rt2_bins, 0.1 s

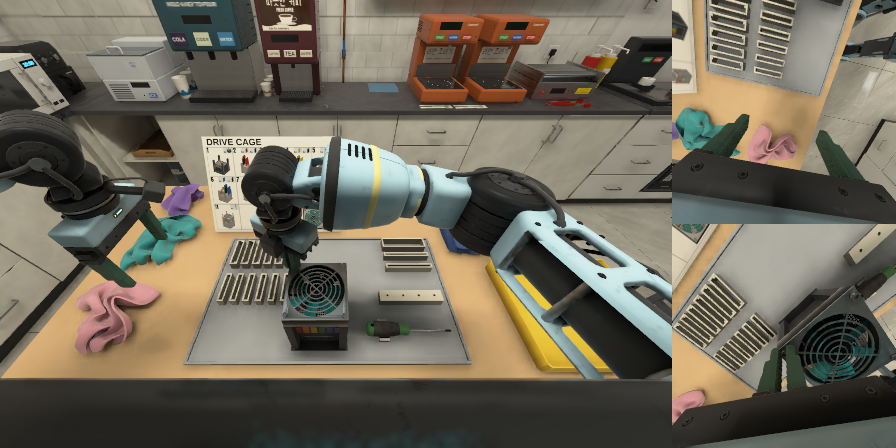R 392 91 186, 0 0 -100, -50 -87 0, 8. L 366 347 244, 0 1 -100, -100 1 0, 93. Base. Head 0 46. Camera 116 0 587, 69 0 -72, 0 -100 0

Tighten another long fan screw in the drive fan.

0 128 128 128 128 128 87 255 128 128 128 128 128 128 39 128 128 128 128 128
